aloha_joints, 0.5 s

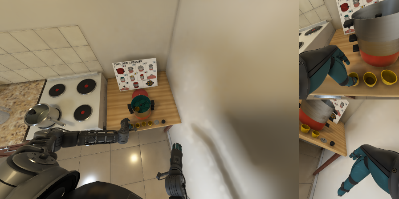R joints -44 15 -27 130 -38 -47 29, 267 -132 978, 16 -15 -98, 97 20 13, 96, tips 15 -12 123, 21 106 124, 4 106 125, -13 107 122. L joints -2 48 -59 109 -18 -75 133, 329 263 880, 21 -15 -97, -57 -82 0, 31, tips 15 -15 124, 15 -78 126, 6 -44 74, -10 -40 66. Torso joints 676. Base. Head 25 63. Camera 217 27 1740, 41 19 -89, 43 -90 0
[-0.033, 0.846, -1.035, 1.904, -0.317, -1.308, 2.327, 0.32, 0.015, -0.015, 0.124, 0.015, -0.078, 0.126, 0.006, -0.044, 0.074, -0.010, -0.040, 0.066, -0.767, 0.258, -0.472, 2.260, -0.664, -0.818, 0.498, 1.00, 0.015, -0.012, 0.123, 0.021, 0.106, 0.124, 0.004, 0.106, 0.125, -0.013, 0.107, 0.122, 0.676, 0.000, 0.000, 0.000, 0.441, 1.100]

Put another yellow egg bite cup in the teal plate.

[-0.042, 0.800, -1.054, 1.816, -0.360, -1.266, 2.361, 0.32, 0.015, -0.015, 0.124, 0.015, -0.078, 0.126, 0.006, -0.044, 0.073, -0.010, -0.040, 0.065, -0.767, 0.258, -0.472, 2.259, -0.663, -0.816, 0.498, 1.00, 0.015, -0.012, 0.123, 0.021, 0.106, 0.124, 0.004, 0.106, 0.125, -0.013, 0.107, 0.122, 0.676, 0.000, 0.000, 0.000, 0.441, 1.100]
